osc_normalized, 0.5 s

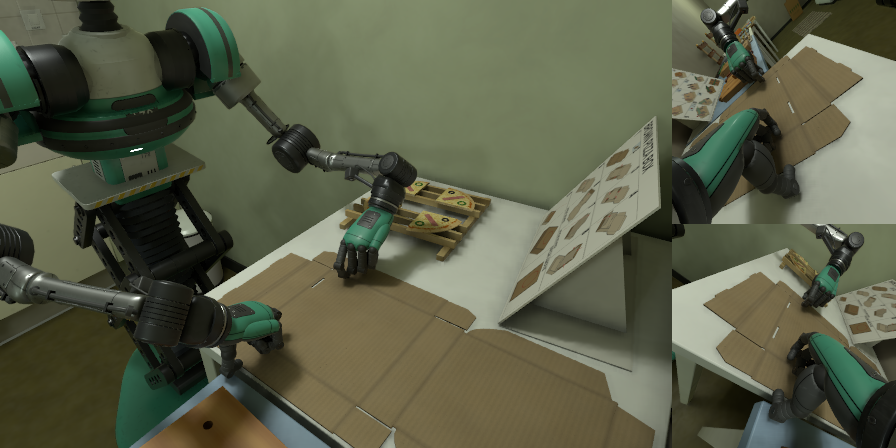R 534 -95 802, -1 10 -100, -5 99 10, 32, tips 16 13 108, 16 78 108, 6 43 75, -10 40 66, -21 39 59. L 518 175 800, 1 -9 -100, -5 99 -9, 32, tips 16 -14 108, 16 -78 108, 6 -44 75, -10 -40 66, -21 -39 60. Base. Camera 969 -349 1317, -60 62 -50, 74 68 -4

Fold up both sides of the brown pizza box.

[-0.228, 0.043, -0.012, 0.007, 0.006, -0.032, 0.68, -0.001, 0.007, -0.007, 0.000, 0.000, 0.000, 0.000, 0.000, 0.000, 0.000, 0.000, 0.000, 0.000, 0.000, 0.000, -0.179, 0.047, -0.002, -0.005, 0.005, -0.047, 0.66, -0.002, -0.014, -0.007, 0.000, 0.000, 0.000, 0.000, 0.000, 0.000, 0.000, 0.000, 0.000, 0.000, 0.000, 0.000, 0.000, 0.000, 0.000]
